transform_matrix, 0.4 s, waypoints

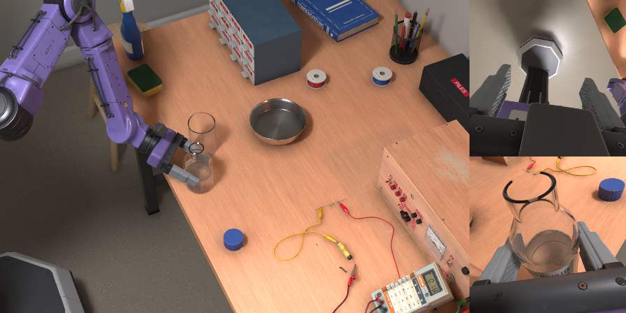R 285 -590 60, 0 -92 -39, -100 0 0, 71. L 489 -8 517, 0 0 -100, 0 -100 0, 94. Camera -813 -1133 1551, 60 24 -76, 35 -94 -2
right matrix: 0.002 -1.000 -0.003 0.285 -0.392 0.002 -0.920 -0.590 0.920 0.003 -0.392 0.060; gripper: 0.071
left matrix: 1.000 0.000 0.000 0.489 0.000 -1.000 0.001 -0.008 0.000 -0.001 -1.000 0.517; gripper: 0.094

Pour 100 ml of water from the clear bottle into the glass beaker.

right matrix: 0.002 -1.000 -0.002 0.285 -0.390 0.001 -0.921 -0.589 0.921 0.003 -0.390 0.067; gripper: 0.063
left matrix: 1.000 0.000 0.000 0.489 0.000 -1.000 0.000 -0.008 0.000 0.000 -1.000 0.517
